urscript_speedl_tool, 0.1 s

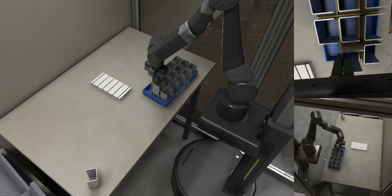R 48 865 865, 0 100 -1, 78 0 -62, 2. Base. Camera 960, 0 75 66, 100 0 0

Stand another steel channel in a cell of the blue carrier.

speedl(in_tool([-0.004, 0.000, 0.077, 0.00, 0.00, 0.00]), a=5)
rq_move(255)
set_base([0.000, 0.000, 0.00])
